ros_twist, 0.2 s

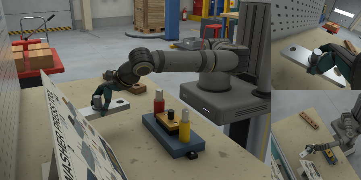R 605 130 81, 45 8 -89, 16 -99 0, 50, tips 11 8 105, 20 70 105, 5 71 105. Base. Camera 754 853 442, -33 -86 -38, -93 37 -3

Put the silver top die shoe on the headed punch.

twist: {linear: {x: -0.018, y: -0.003, z: 0.086}, angular: {x: 0.01, y: 0.01, z: 0.70}}
gripper: {position: 0.035}
thumb: {thumb_x: 0.000, thumb_y: 0.000, thumb_z: 0.000}
index: {index_x: 0.000, index_y: 0.000, index_z: 0.000}
middle: {middle_x: 0.000, middle_y: 0.000, middle_z: 0.000}
cmd_vel: {linear: {x: 0.000, y: 0.000}, angular: {z: 0.00}}
